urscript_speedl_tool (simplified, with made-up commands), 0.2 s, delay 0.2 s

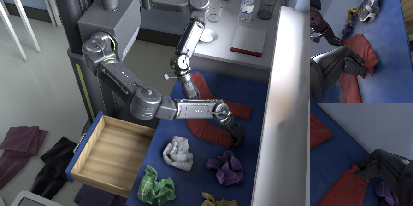R 307 1094 708, 0 100 0, 95 0 -32, 2, tips 12 30 105, 18 43 106, 3 45 106, -11 42 103, -24 44 92. L 129 1094 908, 13 99 4, -36 1 93, 2, tips 13 -31 105, 18 -48 106, 3 -45 106, -11 -43 103, -23 -45 92. Base. Camera 1217, -2 77 64, 100 3 0

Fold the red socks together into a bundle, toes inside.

right: speedl(in_tool([0.000, 0.000, 0.000, 0.00, 0.00, 0.00]), a=5)
right: rq_move(255)
right: set_thumb([0.010, 0.072, -0.024])
right: set_index([-0.003, -0.030, -0.010])
right: set_middle([-0.001, 0.001, -0.003])
right: set_ring([0.000, 0.000, 0.000])
right: set_little([0.000, 0.000, 0.000])
left: speedl(in_tool([0.002, 0.000, 0.003, 0.00, 0.00, 0.00]), a=5)
left: rq_move(255)
left: set_thumb([-0.001, -0.005, 0.003])
left: set_index([-0.001, 0.011, 0.001])
left: set_middle([0.000, 0.005, 0.002])
left: set_ring([0.000, 0.000, 0.000])
left: set_little([0.000, 0.000, 0.000])
set_base([0.000, 0.000, 0.00])
